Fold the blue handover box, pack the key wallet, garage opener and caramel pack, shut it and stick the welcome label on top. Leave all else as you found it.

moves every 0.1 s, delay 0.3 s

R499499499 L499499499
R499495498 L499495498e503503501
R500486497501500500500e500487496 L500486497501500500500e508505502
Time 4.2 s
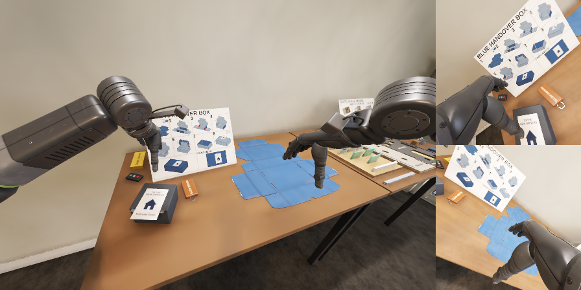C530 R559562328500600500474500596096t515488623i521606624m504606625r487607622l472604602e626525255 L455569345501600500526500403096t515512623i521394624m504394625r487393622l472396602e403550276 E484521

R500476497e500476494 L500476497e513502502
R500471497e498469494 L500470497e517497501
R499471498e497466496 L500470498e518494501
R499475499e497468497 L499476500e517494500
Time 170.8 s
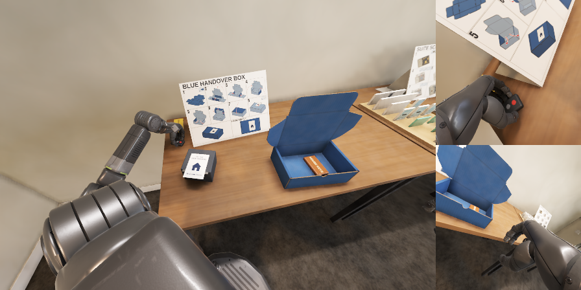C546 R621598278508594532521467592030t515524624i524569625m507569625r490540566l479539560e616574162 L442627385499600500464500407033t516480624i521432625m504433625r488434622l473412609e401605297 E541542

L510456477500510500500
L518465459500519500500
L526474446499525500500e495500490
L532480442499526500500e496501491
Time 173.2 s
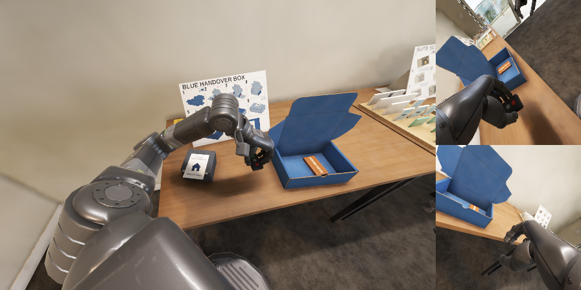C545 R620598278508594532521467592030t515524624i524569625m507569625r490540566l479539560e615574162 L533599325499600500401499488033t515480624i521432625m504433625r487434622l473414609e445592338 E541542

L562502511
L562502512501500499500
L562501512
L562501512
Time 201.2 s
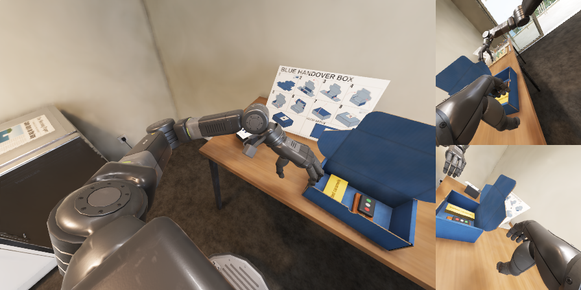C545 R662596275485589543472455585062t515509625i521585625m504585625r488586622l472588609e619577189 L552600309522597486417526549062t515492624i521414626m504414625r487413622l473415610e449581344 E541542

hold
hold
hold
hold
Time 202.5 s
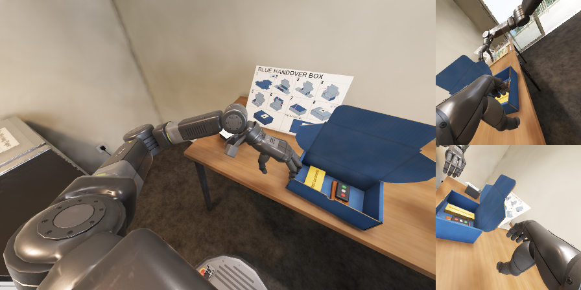C545 R647596313475589538452454575062t515509625i521585625m504585625r488586622l472588609e627577219 L532600319525596492408526527062t515492624i521414626m504414625r487413622l473415610e424581327 E527541

E391494
E423496
hold
hold
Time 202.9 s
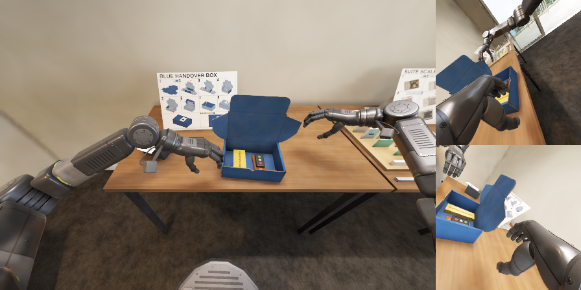C544 R580596378459589519420454539062t515509625i521585625m504585625r488586622l472588609e613577287 L479600322525596507407526474062t515492624i521414626m504414625r487413622l473415610e383581272 E495539

hold
hold
hold
hold
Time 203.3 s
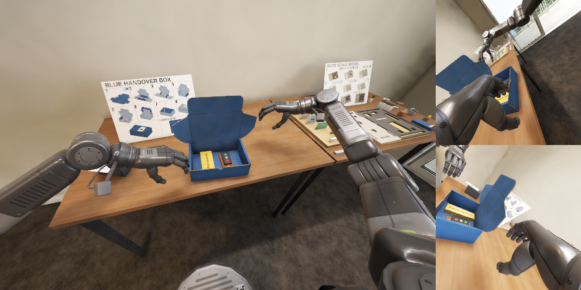C544 R558596388456589513415454527062t515509625i521585625m504585625r488586622l472588609e603577303 L466600318524596510412526461062t515492624i521414626m504414625r487413622l473415610e378582255 E486539

hold
R501498499 L497511520503507490500
L495522540506514480500
R501498500 L493529550507517476500
L494526548507516477500
L496519534506511482500
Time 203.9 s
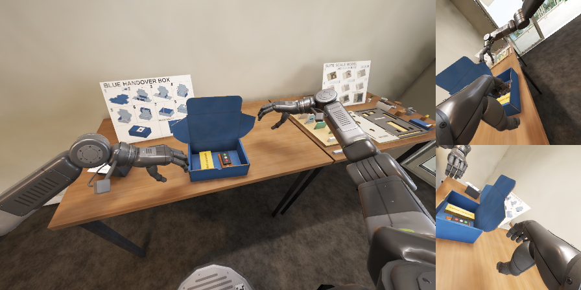C544 R558596388456589513415454527062t515509625i521585625m504585625r488586622l472588609e603577304 L465606328541591511413542473062t515492624i521414626m504414625r487413622l473415610e382588256 E486539

L498509516504505491500
L499501502502501498500
hold
hold
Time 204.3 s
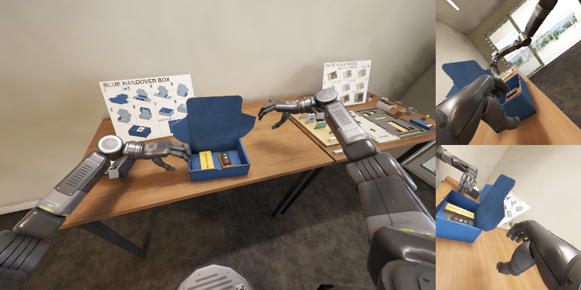C544 R559596388456589513415455527062t515509625i521585625m504585625r488586622l472588609e603577303 L465612339560580509421560487062t515492624i521414626m504414625r487413622l473415610e394598262 E486539

R488499496500499500500 L499504500
R476499494500498500500 L500507500
R470499492500497500500 L501509499
R472498492 L501508499
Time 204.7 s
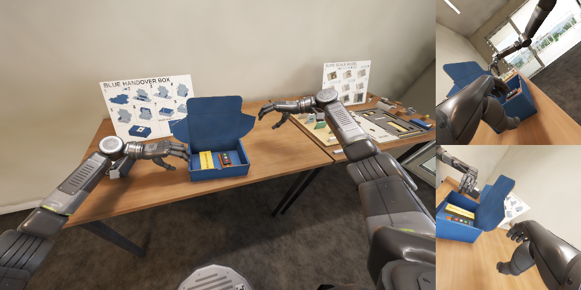C544 R557596388456589513415454526062t515509625i521585625m504585625r488586622l472588609e603577303 L465612340559580510421560487062t515492624i521414626m504414625r487413622l473415610e394598263 E486539

R482498494 L499509499
R492498497501499500500 L498509499
L497509498
R500499499500500500500 L497508498
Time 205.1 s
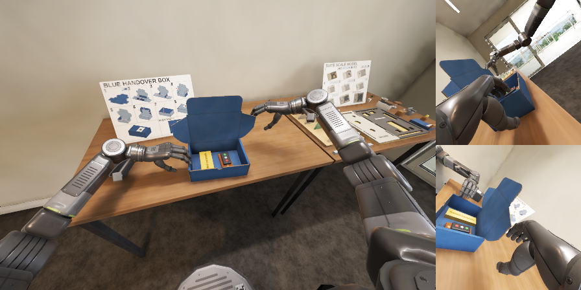C544 R547596385456589512414455524062t515509625i521585625m504585625r488586622l472588609e602580303 L465617340559580510421560487062t515492624i521414626m504414625r487413622l473415610e396600262 E486539

L497510498
L497510499i500504500m499503500
L498510499i500506500m499505500
Li500508500m499507500r501502499
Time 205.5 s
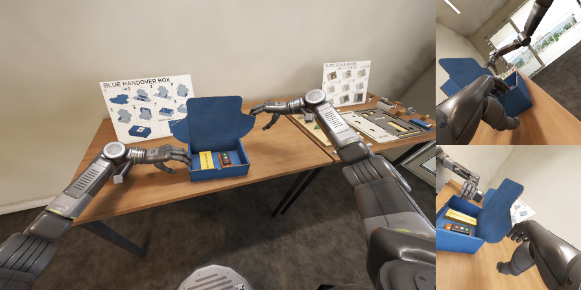C544 R547596385456589512414454523062t515509625i521585625m504585625r488586622l472588609e602580303 L464618340560579510422561488066t515492624i521410625m504411625r487413622l473415610e396601262 E486539

Li500509500m500509500
Li500510500m500510500
Li500511500m500510500r500502500
Li500512500m500511500
Li500512500m500511500
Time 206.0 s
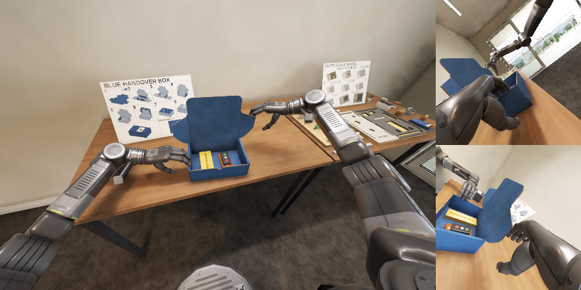C544 R547596386456589512414454524062t515509625i521585625m504585625r488586622l472588609e602580304 L464619340561578511423562488066t515492624i521411625m504411625r488414621l473415610e396602262 E486539

R498498500 Li500513500m500512500
R498498501 L498509498
Li500513500m500513499r500501501
Li500514500r500500501
Lm500513499r500499500
Li500514500
R500499494500501500500 Li500514500m499513499
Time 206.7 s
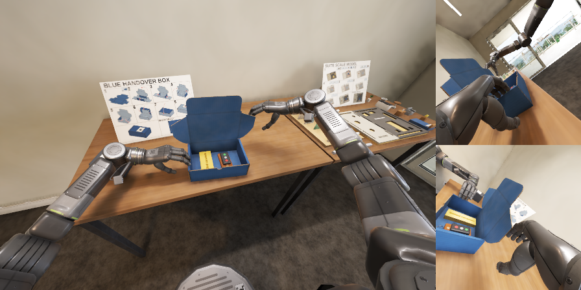C544 R547596386456589512414454524062t515509625i521585625m504585625r488586622l472588609e601580304 L464618340562578511423562488064t515492624i521413625m504413625r488415622l473415610e396602262 E486539

R502499484500504500500 Li500514500m499513499
R503500475500507499500 Li500514500
R502500471500509500500e535498466 Li500514500m500513499
R499501471500510500500 Li500514500
R496502471500511501500
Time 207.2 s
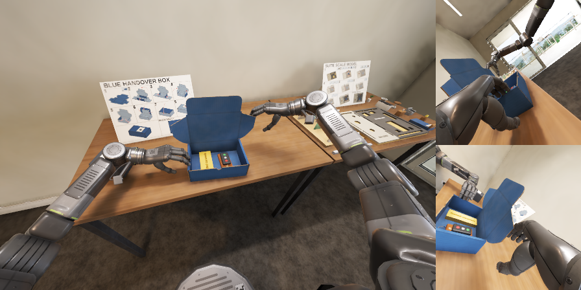C544 R547596381457589514415455528062t515509625i521585625m504585625r488586622l472588609e608581298 L464618340562578511423563488063t515492624i521414625m503414625r488414621l473415610e396602262 E486539

R491502473501511501500
R487504474501510502500
R482504476502510502500
R479504479502511503500i502501500
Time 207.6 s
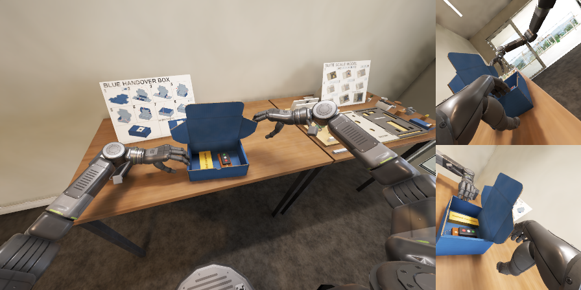C544 R547597370459589521421454540062t515509625i520585625m504585625r488586622l472588609e620577285 L464618340562578511423563488062t515492624i521415626m504415625r488414621l473415610e396602262 E486539

R475502484502511503500 Lm501511499
R473500490503511504500
R472499496504510505500 Li500512499
R472499500505510505500
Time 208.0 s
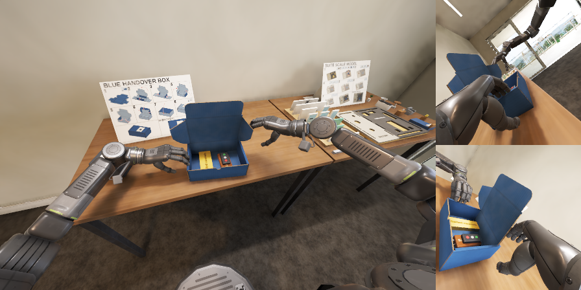C544 R540598362460587529430450551061t515508625i521584625m504585625r488586622l472588609e625572278 L464618340562578511423563488062t515492624i521415626m504415625r488414621l473415610e396602262 E486539

R472499504505510505500e486532508 Lm500510499
R473499508507512506500i501502501
R474501512509515507500 Li500510500
R476502516510517508500
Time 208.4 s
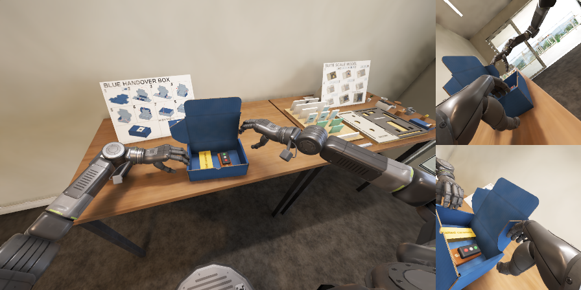C544 R529598362459582540441442557061t515508625i521584625m504585625r488586622l472588609e623577279 L464618340562578511423563488061t515492624i521416625m504416625r488414621l473415610e396602262 E486539

R479503519509518507500i501503500 Lm500508500
R482504522508517505500 Li500510500
R485503521506514503500i500504499 Li500510500
R491503515503509501500
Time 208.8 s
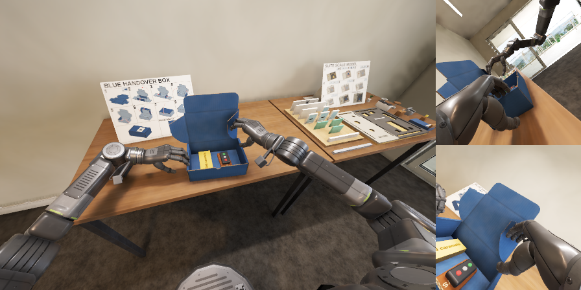C544 R519598368461570560462429559061t515508625i522584626m504585625r488586622l472588609e609602280 L464618341562578511423563488061t515492624i521415626m504416625r488414621l473415610e396602262 E486539

hold
Ri499502500 Li500510499m501508499
Ri499502500
hold
